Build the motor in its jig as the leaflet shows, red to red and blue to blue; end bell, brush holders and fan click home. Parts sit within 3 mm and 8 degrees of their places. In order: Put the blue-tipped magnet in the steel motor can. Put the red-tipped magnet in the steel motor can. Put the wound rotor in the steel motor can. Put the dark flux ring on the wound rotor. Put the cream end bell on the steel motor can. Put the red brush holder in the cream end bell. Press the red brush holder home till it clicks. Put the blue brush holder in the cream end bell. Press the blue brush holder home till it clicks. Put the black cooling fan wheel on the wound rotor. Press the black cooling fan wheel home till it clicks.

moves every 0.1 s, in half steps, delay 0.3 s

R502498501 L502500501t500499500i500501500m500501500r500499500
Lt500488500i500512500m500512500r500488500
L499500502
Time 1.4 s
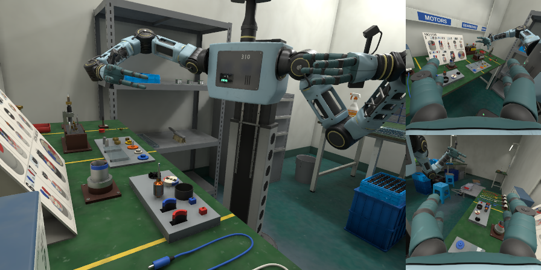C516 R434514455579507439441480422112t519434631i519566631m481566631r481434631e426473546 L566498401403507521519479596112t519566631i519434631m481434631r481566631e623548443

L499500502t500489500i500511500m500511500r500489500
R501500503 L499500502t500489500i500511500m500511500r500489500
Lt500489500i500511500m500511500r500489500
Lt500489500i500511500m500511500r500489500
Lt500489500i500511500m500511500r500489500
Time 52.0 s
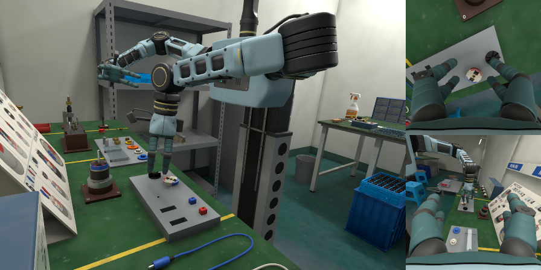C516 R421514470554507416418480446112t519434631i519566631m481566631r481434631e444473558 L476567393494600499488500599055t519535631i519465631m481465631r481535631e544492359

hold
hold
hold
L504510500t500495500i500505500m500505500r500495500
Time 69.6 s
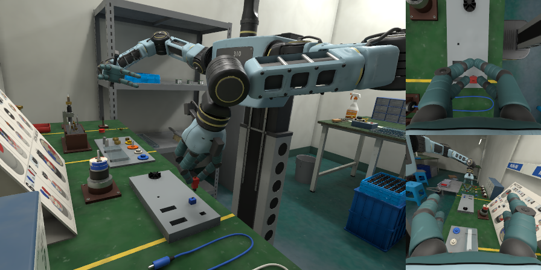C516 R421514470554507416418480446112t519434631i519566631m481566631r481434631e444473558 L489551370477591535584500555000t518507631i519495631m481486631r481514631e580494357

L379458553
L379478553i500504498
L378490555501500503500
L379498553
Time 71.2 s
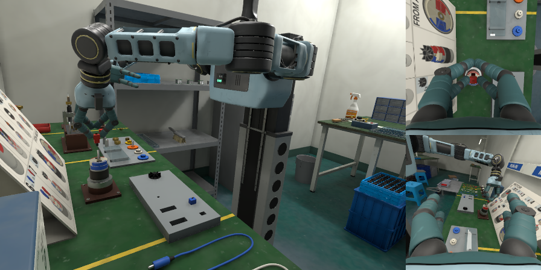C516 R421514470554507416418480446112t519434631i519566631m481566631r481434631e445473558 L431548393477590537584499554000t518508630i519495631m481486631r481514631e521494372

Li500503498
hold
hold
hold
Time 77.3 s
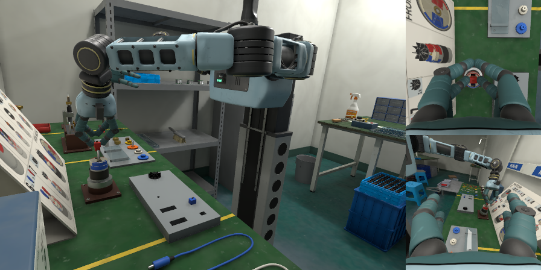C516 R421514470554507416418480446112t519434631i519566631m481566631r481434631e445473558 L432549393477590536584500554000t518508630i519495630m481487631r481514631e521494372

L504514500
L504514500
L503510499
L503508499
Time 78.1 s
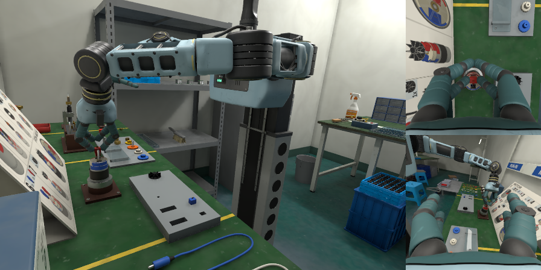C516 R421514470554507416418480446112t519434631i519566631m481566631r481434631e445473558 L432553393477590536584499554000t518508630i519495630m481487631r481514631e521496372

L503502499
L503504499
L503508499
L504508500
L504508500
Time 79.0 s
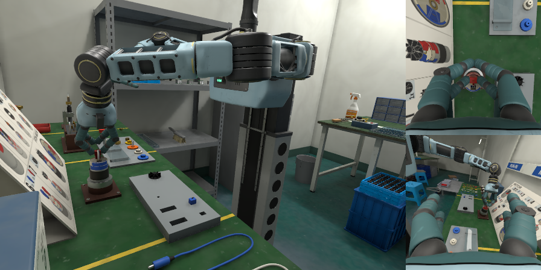C516 R421514470554507416418480446112t519434631i519566631m481566631r481434631e445473558 L432555393477590536584500554000t518508630i519495630m481487631r481514631e521497372

hold
Lt500500499i500502499m500505499r500495499
Lt500506500i500494500m500501499r500499499
Lt500512501i500486501m500496500r500503500
Lt500512501i500485501m500495500r500505500
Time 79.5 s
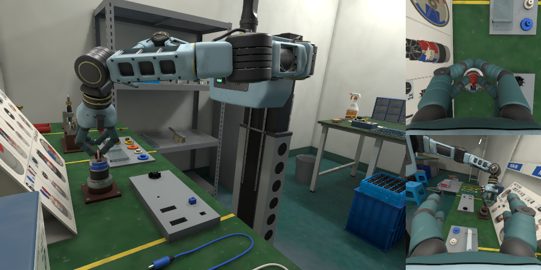C516 R421514470554507416418480446112t519434631i519566631m481566631r481434631e445473558 L432556393477590536584500554000t518508630i519495630m481486631r481514631e521497372

Lm500495500r500505500
Lt500503500i500495500r500503500
hold
Lt500499500
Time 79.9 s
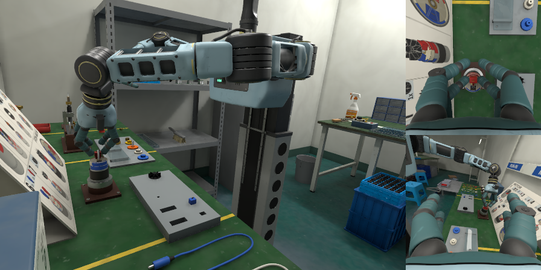C516 R421514470554507416418480446112t519434631i519566631m481566631r481434631e445473558 L432556393477590536584500554021t518519631i519483631m481483631r481517631e521497372

hold
Li500501500
Lt500499500
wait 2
L503494499
L503488499
L504480502
L505478503
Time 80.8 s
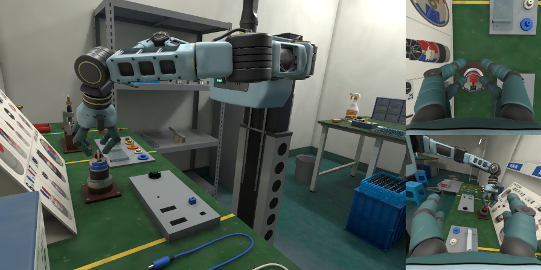C516 R421514470554507416418480446112t519434631i519566631m481566631r481434631e445473558 L432556393477590536584500554023t518519631i519481631m481480631r481519631e521497372

L512482507
L517488511
L520494513
L518498512
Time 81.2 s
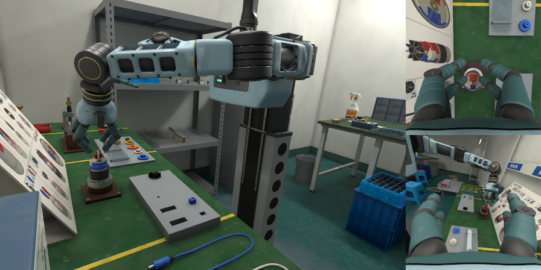C516 R421514470554507416418480446112t519434631i519566631m481566631r481434631e445473558 L432553393477590536584500554023t518519631i519481631m481480631r481519631e521496371

L514500508
hold
L506504501
L504508500
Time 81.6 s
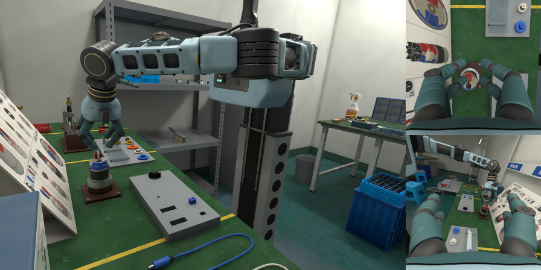C516 R421514470554507416418480446112t519434631i519566631m481566631r481434631e445473558 L434552396477590536584500554023t518519631i519481631m481480631r481519631e524495370

L504514500
L503518499
L502520501
L504522502
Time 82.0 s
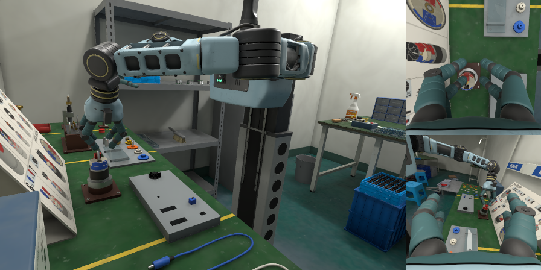C516 R421514470554507416418480446112t519434631i519566631m481566631r481434631e445473558 L435553396477590536584500554023t518519631i519481631m481480631r481519631e524496369

L504524500m500500501
L504524500
L504524500
Lm500499503
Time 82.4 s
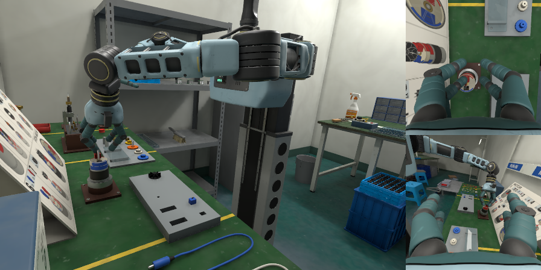C516 R421514470554507416418480446112t519434631i519566631m481566631r481434631e444473558 L435554396476590536584501554023t518519631i519481631m481481630r481519631e524496370

hold
hold
L506516501t500501500i500499500m500496504r500501500
L506504501m500495504
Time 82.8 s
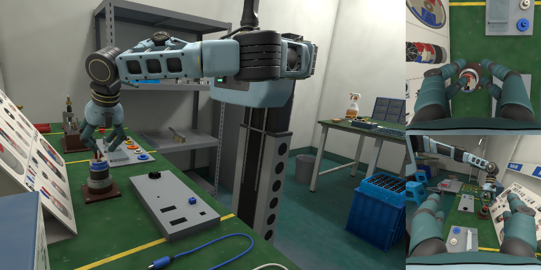C516 R421514471554507416418480446112t519434631i519566631m481566631r481434631e444473558 L434555396475591535584502554023t518519631i519481631m481482629r481519631e524496370

L506484501m500495504
L507464499m500495503r500501500
L513450498m500495502
L527446492m500500499
L554460484
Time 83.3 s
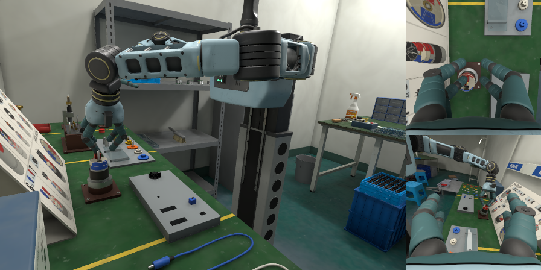C516 R420514470554507416418480446112t519434631i519566631m481566631r481434631e444473558 L435552396477590536584500554025t518520631i519480631m481478633r481520631e524496369

L580476473m500502498e570482458
L609494461
L632506453
L644526448
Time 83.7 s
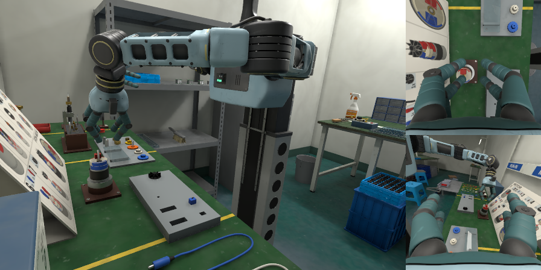C516 R421514470554507416418480446112t519434631i519566631m481566631r481434631e445473558 L444545393477590536584500554025t518520631i519480631m481479632r481521631e531492365

L650544449
L650568449
L647586450
L638590454
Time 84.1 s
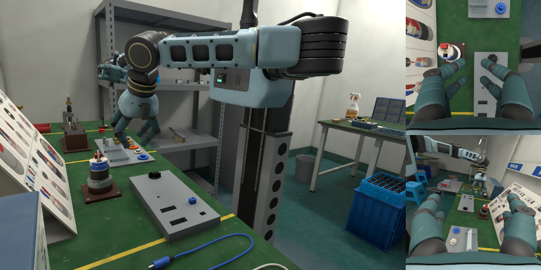C516 R421514470554507416418480446112t519434631i519566631m481566631r481434631e445473558 L464549385476590536584501554025t518520631i519480631m481479631r481521631e553493356

L622584459
L594562469
L563544479498500499500
L535524489
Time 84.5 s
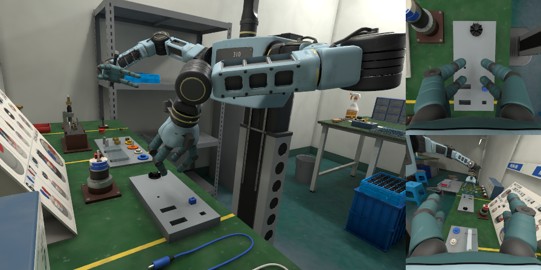C516 R421514470554507416418480446112t519434631i519566631m481566631r481434631e445473558 L487563378476590536584500554025t518520631i519480631m481479631r481521631e575497356

hold
hold
hold
hold
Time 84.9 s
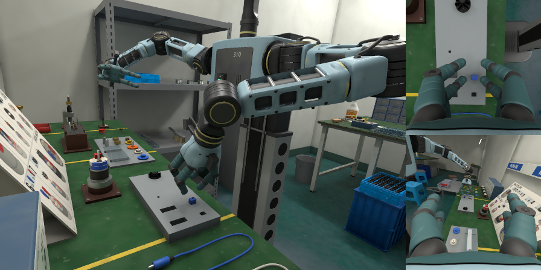C516 R421514470554507416418480446112t519434631i519566631m481566631r481434631e444473558 L495568375476590536584501554025t518520631i519480631m481479631r481521631e581497357

hold
hold
hold
L501500503
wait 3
L502508501
L502518501
L502526501
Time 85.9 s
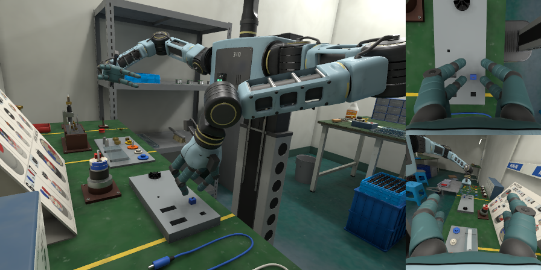C516 R421514470554507416418480446112t519434631i519566631m481566631r481434631e444473558 L495568375477590536584500554025t518520631i519480631m481479631r481521631e581498357

L502528501500500500500
L502524501
L502518501
L502510501
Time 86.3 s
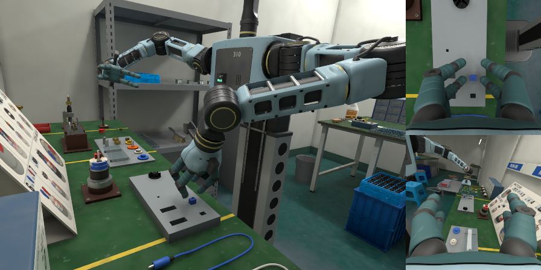C516 R421514470554507416418480446112t519434631i519566631m481566631r481434631e444473558 L495571375477590536584500554025t518520631i519480631m481479631r481521631e580498357

hold
hold
L502500501
hold
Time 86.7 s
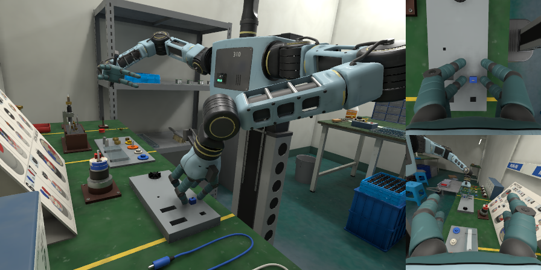C516 R421514470554507416418480446112t519434631i519566631m481566631r481434631e444473558 L495574375477590536584500554025t518520631i519480631m481479631r481521631e580499357

hold
Lt500495500i500505500m500505500r500495500
hold
Lt500495500i500505500m500505500r500495500
Lt500495500i500505500m500505500r500495500
Lt500495500i500505500m500505500r500495500
Lt500495500i500505500m500505500r500495500
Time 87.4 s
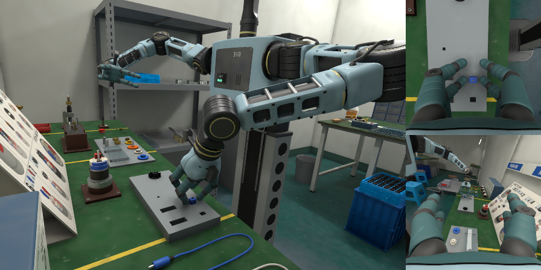C516 R421514470554507416418480446112t519434631i519566631m481566631r481434631e444473558 L495575375477590536584500554016t518516631i519484631m481483631r481517631e580499357

Lt500495500i500505500m500500499r500500499
Lt500495500i500505500m500500499r500500499
Lt500495500i500505500
Lt500496500i500505500
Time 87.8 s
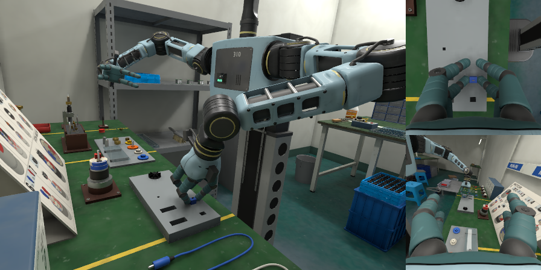C516 R421514470554507416418480446112t519434631i519566631m481566631r481434631e444473558 L495574375477590536584500554004t518510631i519489631m481486632r481514632e580499357

Lt500498499i500504498m500505499r500495499
Lt500496497i500509495m500510497r500490497
Lt500499498i500504497m500505498r500495498
Li500503498m500504499r500496499
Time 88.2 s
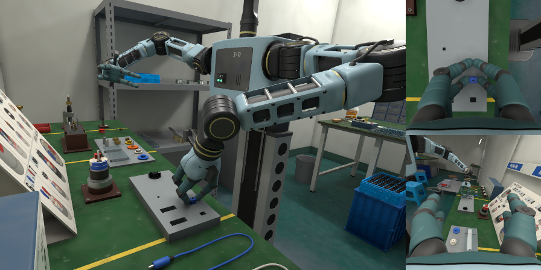C516 R421514470554507416418480446112t519434631i519566631m481566631r481434631e444473558 L495575375477590536584500554000t518507630i519494630m481486631r481514631e580499357

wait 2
L502492501
L502484501
L499466502e503488499
L496448503e503484499
L484428505e495480497
L466414509e476478494
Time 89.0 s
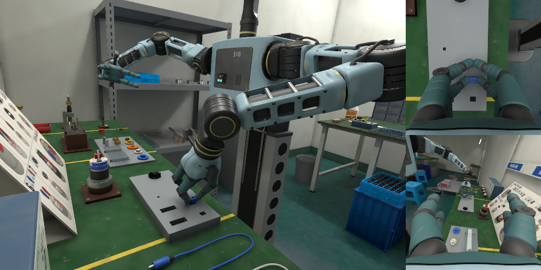C516 R421514470554507416418480446112t519434631i519566631m481566631r481434631e444473558 L495573375477590536584500554000t518507630i519493630m481486631r481514631e580498357

L440414515
L416422521
L395438526
L382456530
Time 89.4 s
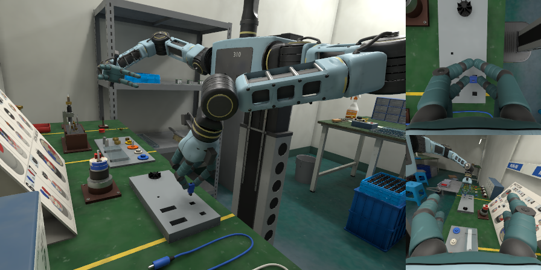C516 R421514470554507416418480446112t519434631i519566631m481566631r481434631e444473558 L491561376477590536584500554000t518507630i519493630m481486631r481514631e578495356

L377474531
L375488530
L375496530501500503500
L377498531
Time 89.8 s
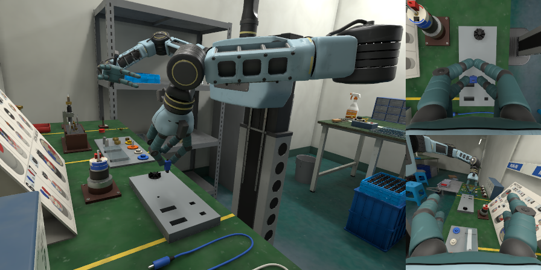C516 R421514470554507416418480446112t519434631i519566631m481566631r481434631e445473558 L473552380477591536584499554000t518507630i519493630m481486631r481514631e559493356

L379498531
L387500528
L408500523
L431502518
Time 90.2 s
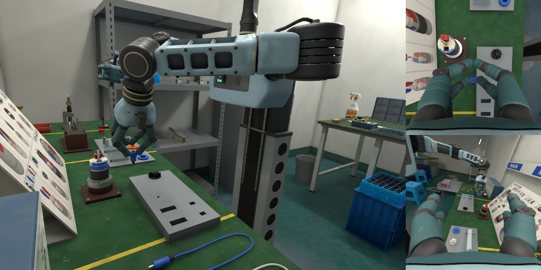C516 R421514470553507416418480446112t519434631i519566631m481566631r481434631e445473558 L450550385478590537584499554000t518507630i519493630m481486631r481514631e539494361

L458504511
L478506504
hold
hold
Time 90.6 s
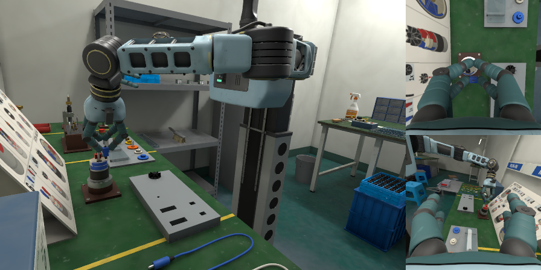C516 R421514470554507416418480446112t519434631i519566631m481566631r481434631e445473558 L436551388477590537584499554000t518507630i519493630m481486631r481514631e525495368

hold
hold
hold
hold
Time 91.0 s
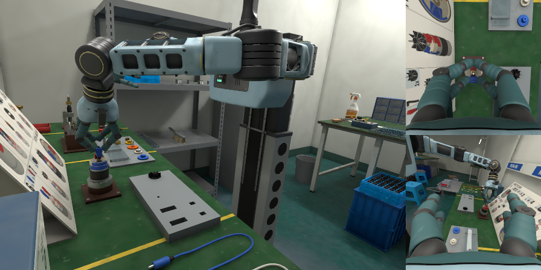C516 R421514470554507416418480446112t519434631i519566631m481566631r481434631e445473558 L435551388477590536584500554000t518507630i519493630m481486631r481514631e524496369

hold
L505498498
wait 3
L503502499
L503506499
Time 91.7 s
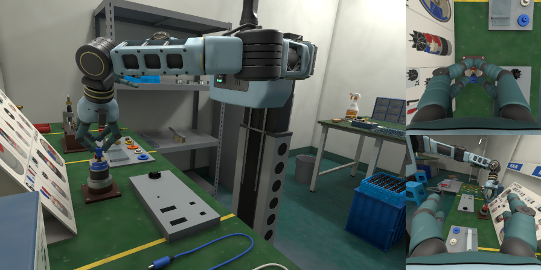C516 R421514470554507416418480446112t519434631i519566631m481566631r481434631e445473558 L435551388477590536584500554000t518507630i519493630m481486631r481514631e525496369

L503508499
L504510500
L504508502
L504506502
L503504499
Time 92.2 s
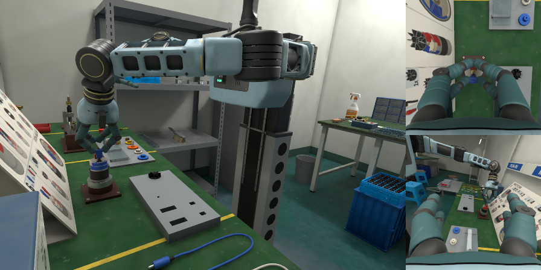C516 R421514470554507416418480446112t519434631i519566631m481566631r481434631e445473558 L435553388477590536584500554000t518507630i519493630m481486631r481514631e524496369

L503504499
hold
hold
hold
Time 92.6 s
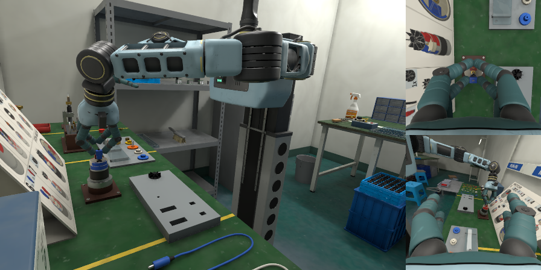C516 R421514470554507416418480446112t519434631i519566631m481566631r481434631e445473558 L435553388476590536584500554000t518507630i519493630m481486631r481514631e524496369

L504500500
L504496500
L503494499
L503490499
hold
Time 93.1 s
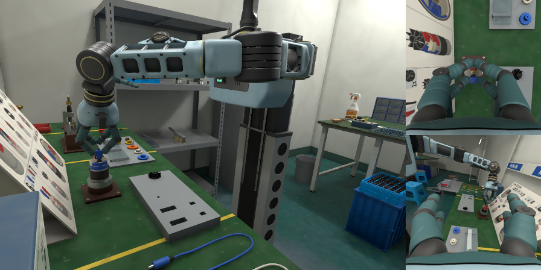C516 R421514470554507416418480446112t519434631i519566631m481566631r481434631e445473558 L435553388477590536584500554000t518507630i519493630m481486631r481514631e524496369

hold
hold
hold
L503498499504500502500
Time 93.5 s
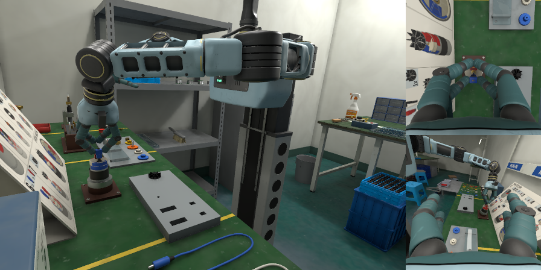C516 R421514470554507416418480446112t519434631i519566631m481566631r481434631e445473558 L435552388477590536584500554000t518507630i519493630m481486631r481514631e524496369

L504498500505500503500
L504500500
hold
L503502499
L503502499
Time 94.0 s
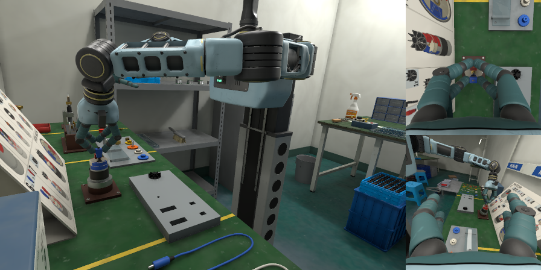C516 R421514470554507416418480446112t519434631i519566631m481566631r481434631e445473558 L435552388476589538584500554000t518507630i519493630m481486631r481514631e525497369

L503502499
L504504500
L504504500
L504506500
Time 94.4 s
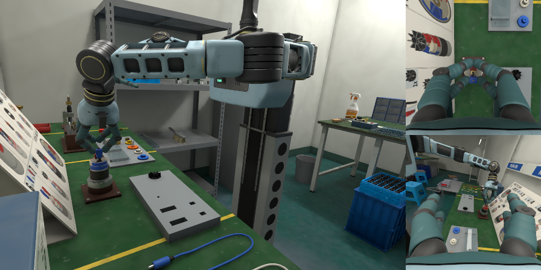C516 R421514470554507416418480446112t519434631i519566631m481566631r481434631e445473558 L435552388476589538584500554000t518507630i519493630m481486631r481514631e525497369

hold
hold
hold
hold
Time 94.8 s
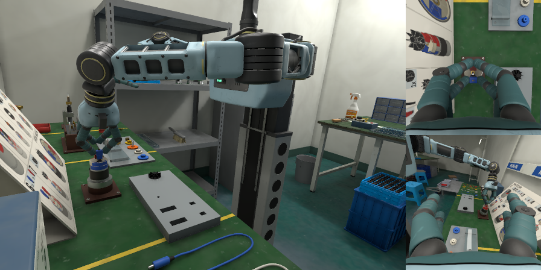C516 R421514470554507416418480446112t519434631i519566631m481566631r481434631e445473558 L435553388476589538584500554000t518507630i519493630m481486631r481514631e525497369

L503500499
L503502499502498501500
L503506499
L503508499
L503508499
L502508501
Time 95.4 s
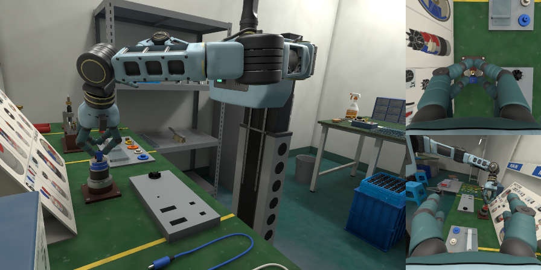C516 R421514470554507416418480446112t519434631i519566631m481566631r481434631e445473558 L435554388475589539584500554000t518507630i519493630m481486631r481514631e525498369

hold
hold
hold
L504500500
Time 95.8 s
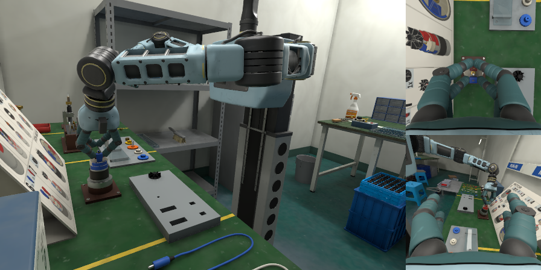C516 R421514470554507416418480446112t519434631i519566631m481566631r481434631e445473558 L435555388475589539584500555000t518507630i519493630m481486631r481514631e525498369

Le499494502
hold
hold
hold
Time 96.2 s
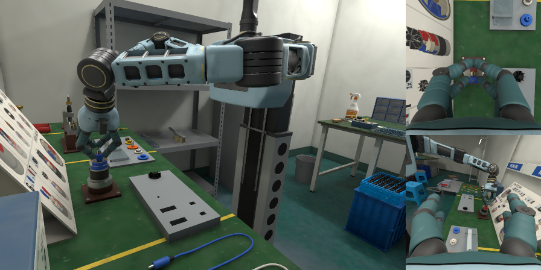C516 R421514470554507416418480446112t519434631i519566631m481566631r481434631e445473558 L435556388475589539584500555000t518507630i519493630m481486631r481514631e525498369

L503498499
Lt500499500i500501499m500504499r500497499
Lt500505500i500496500m500500499r500500499
Lt500510501i500490501m500496500r500504500
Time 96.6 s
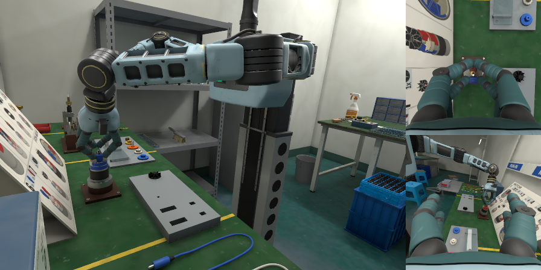C516 R421514470554507416418480446112t519434631i519566631m481566631r481434631e444473558 L435556388475589539584500555000t518507630i519493630m481486631r481514631e525498369

Lt500512501i500488501m500495500r500505500
Li500491501
Lt500504500
hold
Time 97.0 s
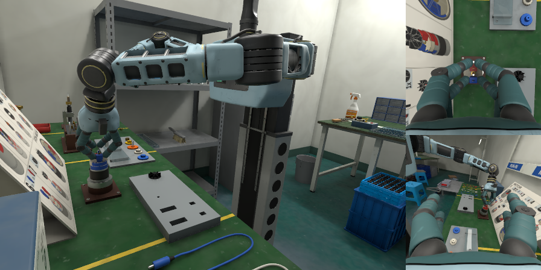C516 R421514470554507416418480446112t519434631i519566631m481566631r481434631e445473558 L435556388475589539584500555009t518513631i519488631m481484631r481516631e525498369

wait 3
L503492499
L503486499
L504478500
L506476501
